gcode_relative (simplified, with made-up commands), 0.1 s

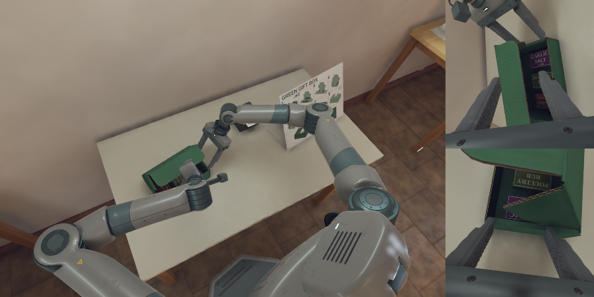R 644 -135 90, 0 49 -87, 100 0 0, 84. L 549 -18 265, 59 -32 -74, -78 2 -63, 63. Base. Camera 161 203 1149, 38 -35 -85, -63 -78 4

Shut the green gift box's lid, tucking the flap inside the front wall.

T1 G91 G1 X0.0 Y0.0 Z0.0 A0.0 B0.0 C0.0 S83.8
T2 G91 G1 X17.1 Y-2.8 Z-2.9 A2.8 B4.5 C1.4 S71.3
